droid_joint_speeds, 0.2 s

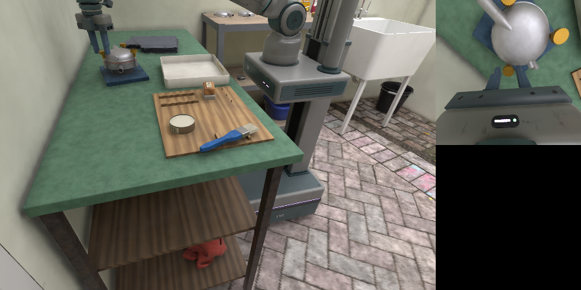R joints -2 62 -24 44 21 78 105, 753 -80 933, 0 -1 -100, -87 49 -1, 34. Torso joints 496. Base. Camera 579 916 1195, -22 -77 -60, -97 26 3

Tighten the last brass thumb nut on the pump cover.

[0.00, -0.04, -0.01, -0.03, -0.01, 0.08, 0.01, 0.69, 0.000, 0.000, 0.000, 0.00]
